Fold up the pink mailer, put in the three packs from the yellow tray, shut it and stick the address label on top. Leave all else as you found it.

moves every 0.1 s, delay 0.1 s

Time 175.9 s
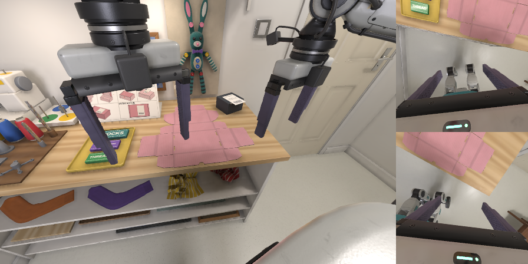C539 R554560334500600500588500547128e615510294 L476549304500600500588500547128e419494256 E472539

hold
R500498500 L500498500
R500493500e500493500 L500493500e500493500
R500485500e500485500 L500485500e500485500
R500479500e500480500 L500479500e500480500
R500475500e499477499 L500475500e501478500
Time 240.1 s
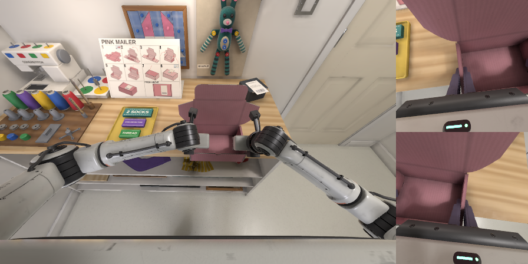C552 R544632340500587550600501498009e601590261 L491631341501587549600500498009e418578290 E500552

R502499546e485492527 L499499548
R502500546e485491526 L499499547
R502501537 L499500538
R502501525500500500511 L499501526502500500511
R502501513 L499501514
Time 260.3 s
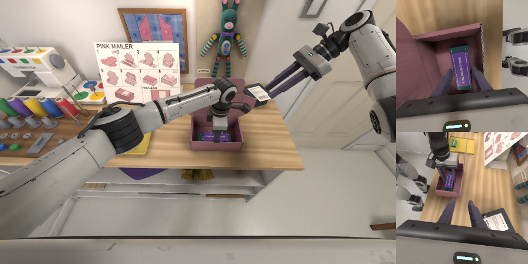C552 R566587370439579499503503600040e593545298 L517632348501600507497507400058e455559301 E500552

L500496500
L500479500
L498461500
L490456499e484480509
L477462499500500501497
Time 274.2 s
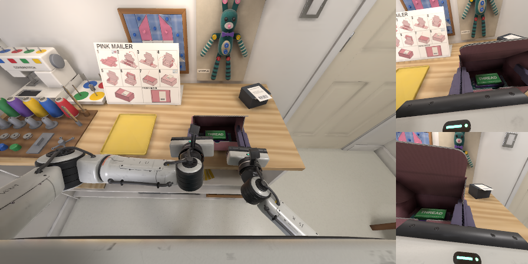C552 R541615349505515599600504494002e587606226 L494610346500542591600496501002e418581288 E500552

L500501500
R500500500500501500500 L500501500500501500514
hold
hold
hold
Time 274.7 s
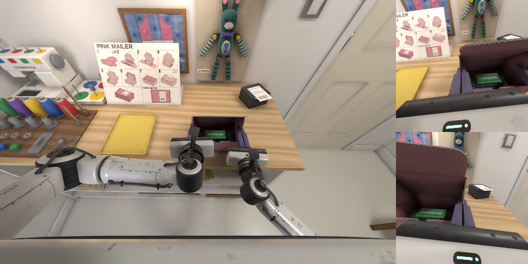C552 R541615349506515599600504494002e587606226 L494610346501542591600496501002e418581288 E500552

hold
hold
L500499499500500500506
L500493485
L498486469
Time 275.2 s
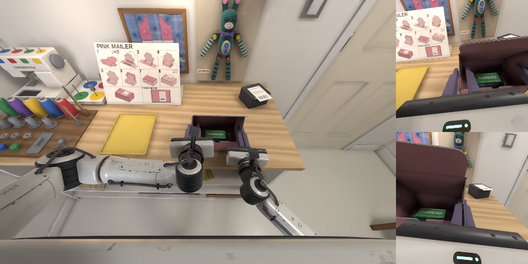C552 R541615349506516599600504493002e587606226 L494609345501542591600496501022e418581288 E500552

L485486471e489499497
L472490484499502502508
L474490499493511509500
L485487509487521517506
L495485513485526520500e465450511
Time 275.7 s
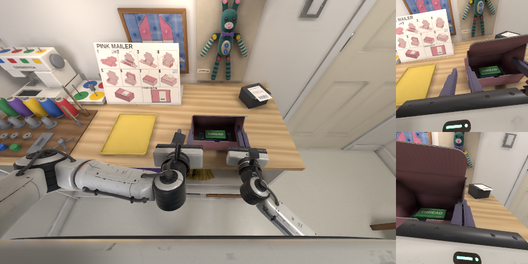C552 R541615349506516599600504493002e587606226 L485603336505547588600502493030e407577286 E500552

L501485513484527521506e477449513
L503485512484528521500e487449513
L503485511483528521507e493455512
L501485510483528521500e504458513
L502485509483528521506e513463515
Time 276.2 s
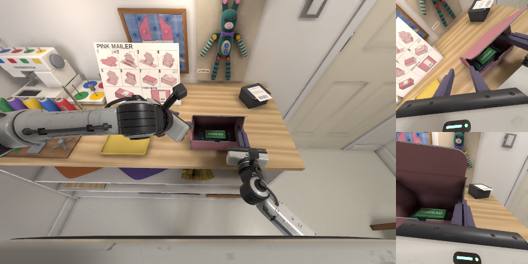C552 R541615349506516599600504493002e587606226 L485595343521575563576528441049e396551293 E500552

L500484509483528521500
L500484509483528520505
L501485508484527519500
L504486508485525518500
L517490506487519514500
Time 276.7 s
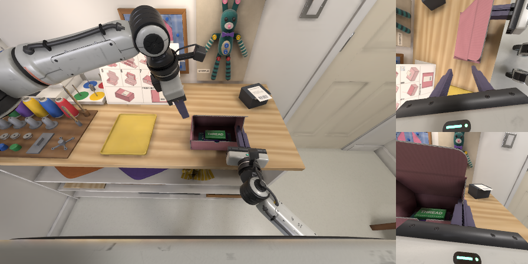C552 R541615349506516599600504493002e587606226 L485585349509597523518521404060e415531304 E500552

L532495503488512509500
L543501500489506505500
L547505497491502501503
L535511491495500500500
L517518485
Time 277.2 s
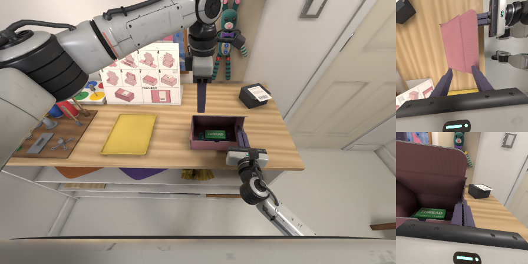C552 R541615349506516599600503493002e587606226 L503584349500600501499501400060e442528307 E500552

L505525487498499499500
L502530492495499499500e500514501
L501529499
L501525505500500500484
L500520507504500499500
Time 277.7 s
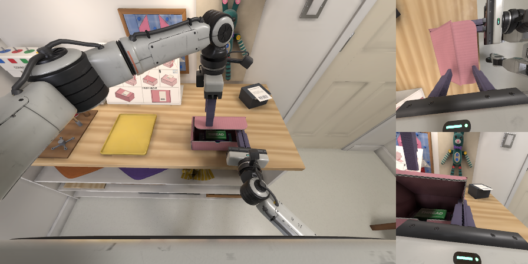C552 R542615349506515599600504493002e587606226 L508596343499600494499494400064e445534307 E500552

L500516506507499499477
L499512507509499500500
L500513507509499500490
L499513509509499499490
L499512509510500499490
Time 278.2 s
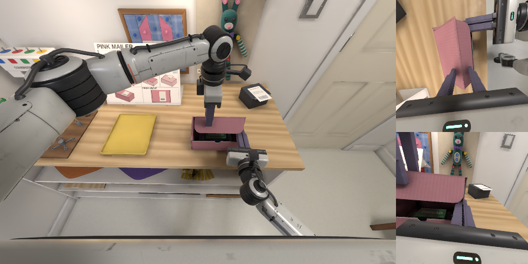C552 R542616349506515599600504493002e587606226 L508601347499600507499507400037e442537307 E500552

L499508508511500500490
L499507508510499500500
L499506506506499500500
hold
hold
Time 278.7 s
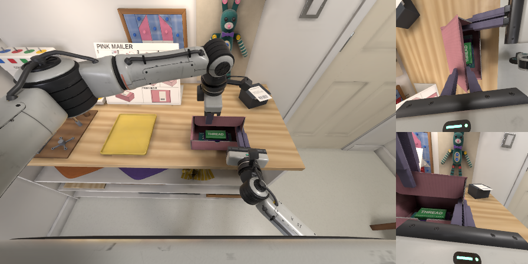C552 R541615349506516599600504493002e586606226 L508603350500597524499524403027e438537307 E500552

hold
R499500500500499500514
hold
hold
R500500500
R500501498500500500505 L498503502
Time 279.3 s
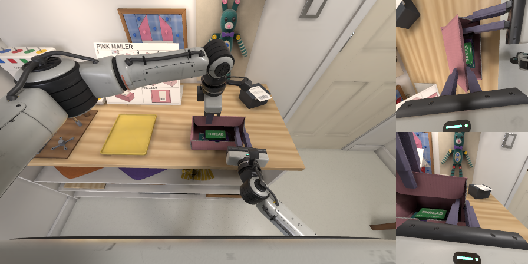C552 R541615349506516599600504494016e587606227 L508603350500597524499524403026e438537307 E500552

R500498485e505497490
R501495469500500500505e510494478
R514491467e520488473
R529488475500500499503e532480477 L498503501500499499504
R539487491499497495500e545471491 L498507499503500500500
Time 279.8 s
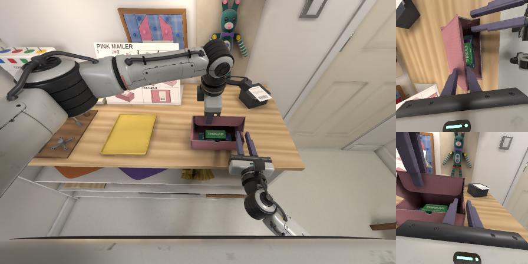C552 R543612339506516599600504494026e592603219 L509603351500597524499524403026e439537307 E500552

R540487505498493489500e553463505 L499511496505501500511
R531489516498488483500e551460519 L499515493506501500500
R520492523497485479500e544459529 L499517492505500500508
R514495526496485477500e537459534 L499519493503500499500
R511496527496485476500 L498519494502500500508e495506499
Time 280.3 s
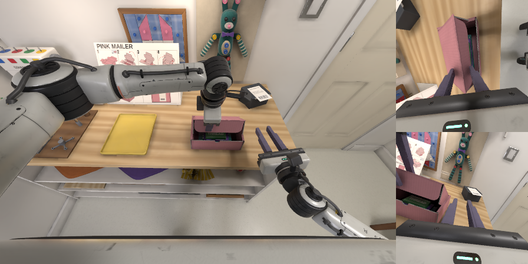C552 R561606342493520598597480511029e618583223 L508608348500595532498532405048e436540307 E500552

R511498527495484476500 L498517494497500500500
R512498527495484476503 L499512493492499500506
R513499527495484477500 L499508493487499500500
R514499527495484477504 L499505494483500500500
R514499526496485479500e504477522 L498504495482500501500
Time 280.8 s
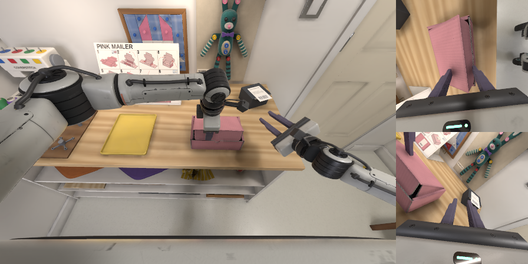C552 R568605358475537590567440543033e631558243 L508614344500598522498522402063e437543307 E500552

R513499525497487480500e500485521 L499503496481500501500
R512501525497487481503e498486523 L499504497483500500500
R513501527496487481500e496484527 L499507497487500500500
R514501528496487481505 L499509497491499500500
R515502530496486480500 L499510498495499500500
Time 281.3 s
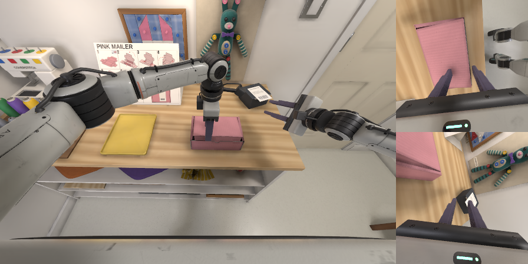C552 R576605373471553580528425560041e629550256 L508616342500600493497493400063e446545306 E500552

R516503532497485479500 L499510499
R518504534497485478504 L499510500
R520505536496485477500 L499510500
R516504529496487482500e480495531 L499507500
R507502514498494491500e489496517 L499506500499500500500
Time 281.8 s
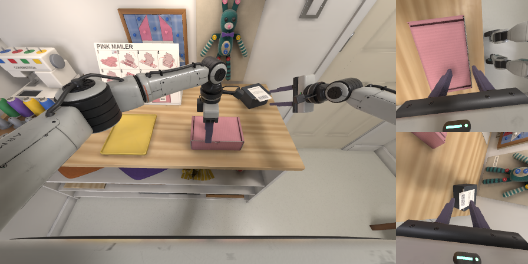C552 R585607390474568569485427566045e622547272 L508619342500600491498491400063e447546306 E500552

hold
hold
hold
hold
hold
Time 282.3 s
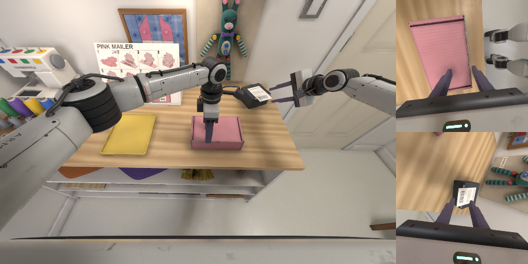C552 R587607393476571566475429566045e619546276 L508619342500600491498491400062e447546306 E500552

R501501501
hold
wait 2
R498507506500499500500 L497487501
R496513511 L494470504499500499493
R496514513500499500500 L483470514503500497500
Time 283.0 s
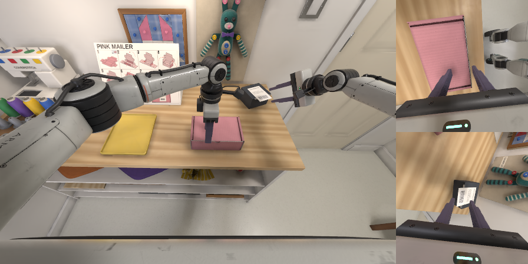C552 R586608394475571566475429566045e618547277 L508617342500600490498490400063e446546306 E500552

R496512512500499500500 L472482522505500495500e465489502
R496511511500499500500 L467491526506499494500
R496511510 L466494528507499494500
R497510508 L465495528508500494493
R498507507501500500500 L467495526507500494500
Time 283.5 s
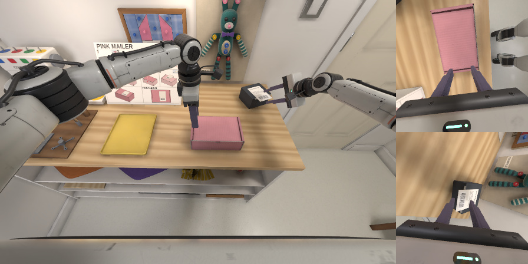C552 R584615400474571565474430566045e611551283 L494607353509600500498500400055e429541306 E500552

L480497516504500497493
R500501501 L494499505
R500501500 L501500500500500500493
R500501500500500500493 L500500500
L500501500500500500493
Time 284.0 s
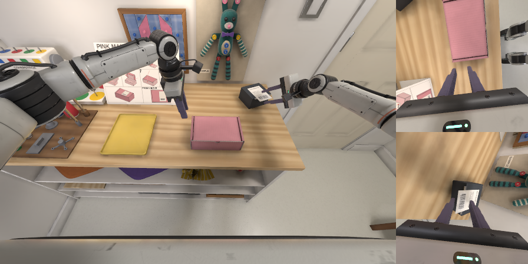C552 R583617402474571566474429566045e609553285 L485605361514599507498507400034e420541305 E500552

L500500500
L501500500500500500493
L500500500
R500500500500500500493 L500500500500500500493
hold
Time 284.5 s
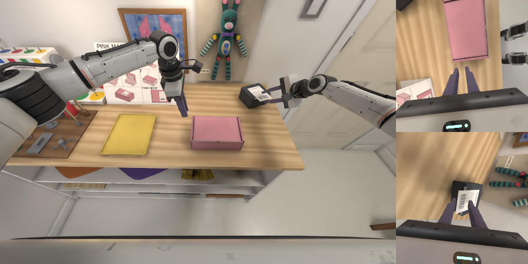C552 R584617402474571566474429566038e609553285 L485606361514599507498507400020e420541305 E500552

R500500500500500500493
hold
R500500500500500500493
hold
R499499502500500500493
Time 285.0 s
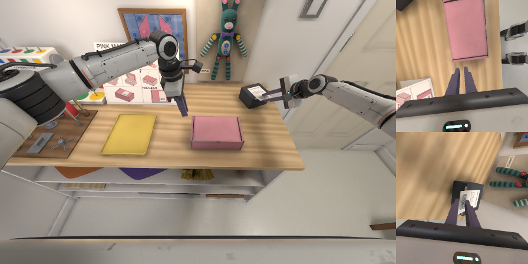C552 R584617402474571566474429566018e609553285 L485605361514599507498507400013e420541305 E500552

L500501500
R499499503501500500496
hold
R499502502500500500497
hold
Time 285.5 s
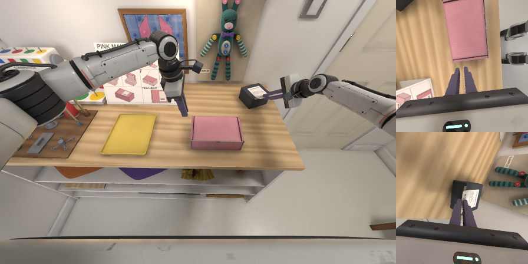C552 R584617402474571566474429566006e610553285 L485606361514599507498507400013e420542305 E500552

hold
hold
R499508499498500499497
hold
hold
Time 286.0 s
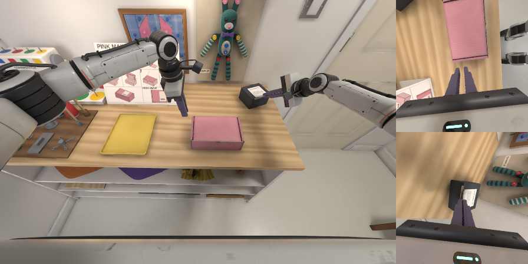C552 R584614403474569568475428564001e610552285 L485606361514599507498507400013e421542305 E500552

hold
hold
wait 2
L501501501
hold
hold
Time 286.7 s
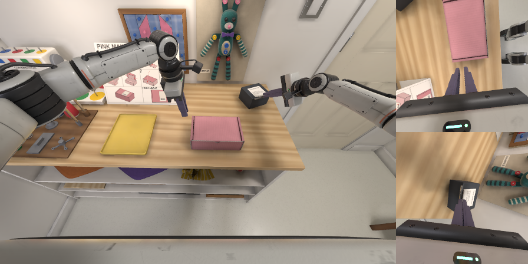C552 R584614403474569568475427564000e610552285 L485606361514599507498507400013e421542305 E500552

hold
R499502500
R497492505
R495482509
R494473512
R496473512500500500500
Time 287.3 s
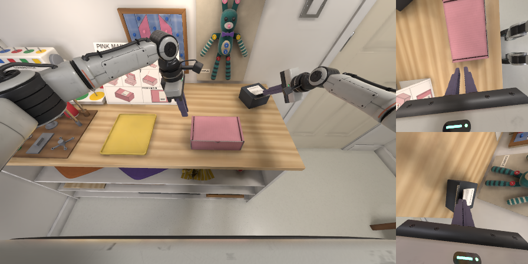C552 R582611405474571566474429566000e608550287 L485606361514599507498507400013e420542305 E500552

R496470511502500501500
R496465506508500503500e511489493
R496464499512501504500
R488474485512503504500
R477488473510504503500
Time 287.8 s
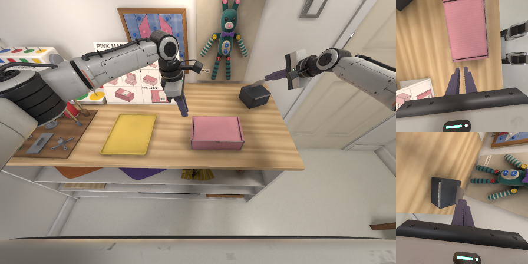C552 R580593409473563573477422558000e611545286 L485606361514599507498507400013e421542305 E500552

R470499468507505503500
R468504467504505502500
R468506466503505501500
R468506466504506501500
R468506465505507501500
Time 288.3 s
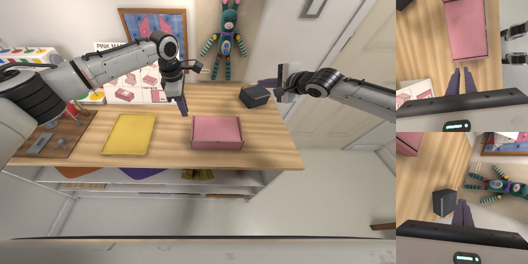C552 R565591392478552582485415550000e621547274 L485606361514599507498507400013e421542305 E500552

R467506464505507501500
R466506464504507501500
R466506464504506501500
R467506465505506501500
R468507464505507501500
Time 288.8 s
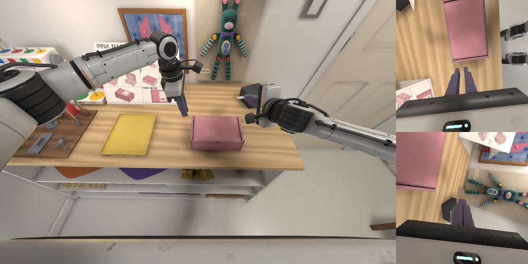C552 R547595372488545589492411544000e618559272 L485606361514599507498507400013e421542305 E500552

R467507464504507501500
R467506464504507501500
R468506463504507500500e466530511
R468507463504507500500e461530510
R477505473503505500500
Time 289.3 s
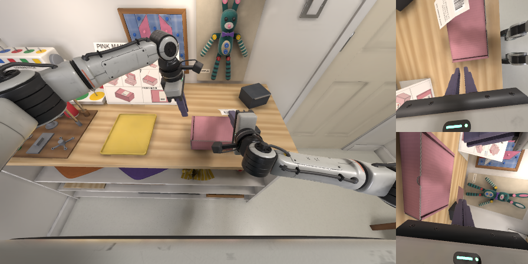C552 R527599349500536593500407536000e599579278 L485606361514599507498507400013e421542305 E500552

R490502489
R499501499
R501501501500500500500
hold
hold
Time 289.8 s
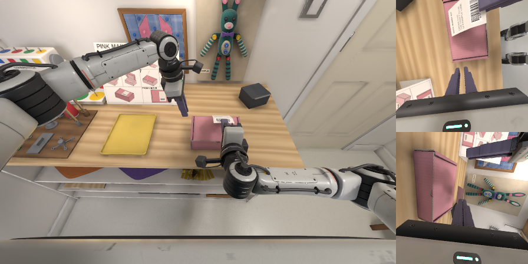C552 R522600344503534594501406534000e595582278 L485606361514599507498507400013e421542305 E500552

R500504501 L516503501499500502500
R500509503500499500500 L541507502498500505500
R501511503 L553508502498500506500
R501509501 L547507502498500505500
R499507499 L539506503499500504500
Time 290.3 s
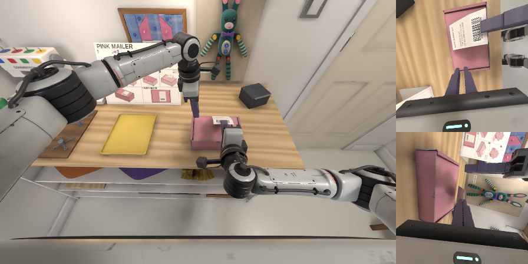C552 R522603345502534594501406534000e596582277 L499608361509600504498504400013e439541307 E500552

R499508497 L540508502502500502500
R500511495502500500500 L545513502506500500500
R500510494 L536513502507500499500
R499505496 L517506502505500499500
R499501499501500500500
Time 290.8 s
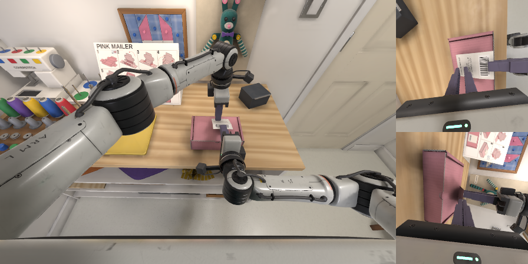C552 R522608343502532595501405532000e595585275 L521614362505600508498508400013e467542301 E500552

L499500501
hold
hold
hold
hold
R500499500
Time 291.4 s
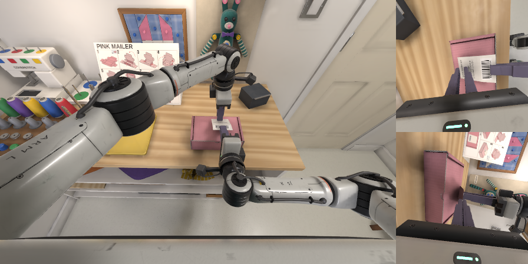C552 R522608343502532595501405532000e596585274 L522614362506599510498510401013e466543301 E500552

L499499499
hold
L500500500
hold
L500501500499500499500
